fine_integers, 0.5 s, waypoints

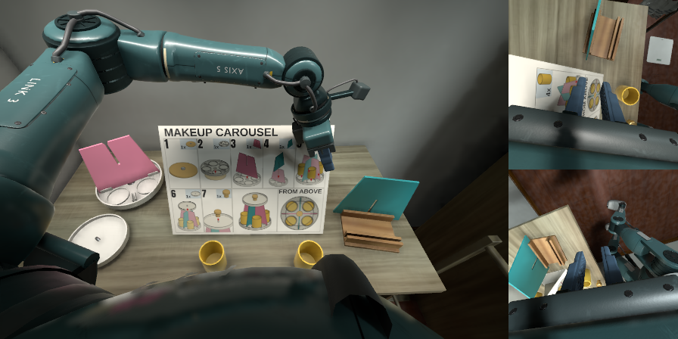R 317 -377 241, -7 24 -97, -97 -25 0, 25. L 474 -17 239, 9 -41 -91, -97 -22 0, 23. Base. Head 19 48. Camera 104 26 583, 63 22 -74, 32 -95 0
31689,-37679,24070,-23517,18189,3078,2523,47446,-1693,23890,22097,-17612,4869,2314,0,0,0,3310,8378

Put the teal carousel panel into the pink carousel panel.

31674,-37683,24120,-23506,18183,3088,2523,52123,-15010,19646,21736,-17974,4878,2314,14,8,0,3331,8375
